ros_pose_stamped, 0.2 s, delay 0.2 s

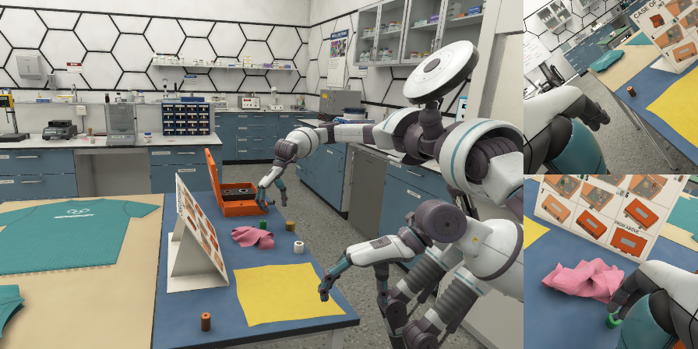R 615 -276 909, -23 20 -95, 97 12 -21, 62, tips 21 17 153, 30 99 155, 6 99 155. L 590 442 970, 18 -3 -98, -97 14 -18, 119, tips 22 14 152, 30 -130 154, 6 -130 154. Base. Camera 931 1057 1445, -18 -94 -28, -98 18 3
right_pose: {position: {x: 0.6154, y: -0.2759, z: 0.9092}, orientation: {x: -0.665, y: -0.731, z: 0.005, w: 0.155}}
right_gripper: {position: 0.0618}
right_thumb: {thumb_x: 0.0212, thumb_y: 0.0169, thumb_z: 0.1530}
right_index: {index_x: 0.0296, index_y: 0.0989, index_z: 0.1545}
right_middle: {middle_x: 0.0056, middle_y: 0.0994, middle_z: 0.1547}
left_pose: {position: {x: 0.5896, y: 0.4419, z: 0.9696}, orientation: {x: -0.652, y: 0.753, z: -0.069, w: 0.057}}
left_gripper: {position: 0.1190}
left_thumb: {thumb_x: 0.0216, thumb_y: 0.0136, thumb_z: 0.1519}
left_index: {index_x: 0.0299, index_y: -0.1296, index_z: 0.1536}
left_middle: {middle_x: 0.0058, middle_y: -0.1301, middle_z: 0.1545}
base: {forward: 0.0000, left: 0.0000, turn_left: 0.000}

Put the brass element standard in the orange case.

right_pose: {position: {x: 0.6046, y: -0.2717, z: 0.9053}, orientation: {x: -0.545, y: -0.815, z: 0.004, w: 0.200}}
right_gripper: {position: 0.0616}
right_thumb: {thumb_x: 0.0213, thumb_y: 0.0171, thumb_z: 0.1530}
right_index: {index_x: 0.0296, index_y: 0.0996, index_z: 0.1545}
right_middle: {middle_x: 0.0056, middle_y: 0.0989, middle_z: 0.1546}
left_pose: {position: {x: 0.5896, y: 0.4419, z: 0.9697}, orientation: {x: -0.652, y: 0.753, z: -0.069, w: 0.057}}
